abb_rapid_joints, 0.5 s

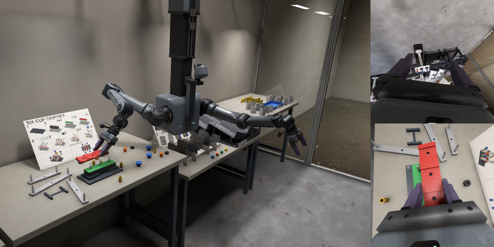R joints 58 147 -62 134 -79 -17 -14, 74 -695 976, -7 -66 -75, -98 -11 19, 50. L joints 78 8 -22 37 -17 -87 20, 807 307 978, 43 37 -83, -9 93 36, 94. Torso joints 252. Base. Camera 1464 -1425 1658, -67 68 -31, 70 71 5
T_ROB_R: MoveAbsJ [58.2,146.6,-62.0,133.8,-78.9,-16.7,-14.0], vmax, fine, tool0;
T_ROB_R: g_MoveTo 49.8;
T_ROB_L: MoveAbsJ [77.8,8.0,-22.3,37.2,-17.4,-87.4,20.4], vmax, fine, tool0;
T_ROB_L: g_MoveTo 94.0;
Set_torso [252.5];
Set_base [0.0,0.0,0.0];

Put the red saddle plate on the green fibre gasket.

T_ROB_R: MoveAbsJ [47.3,144.5,-57.3,138.3,-76.1,-15.9,-2.7], vmax, fine, tool0;
T_ROB_R: g_MoveTo 39.8;
Set_base [0.0,-0.1,0.0];
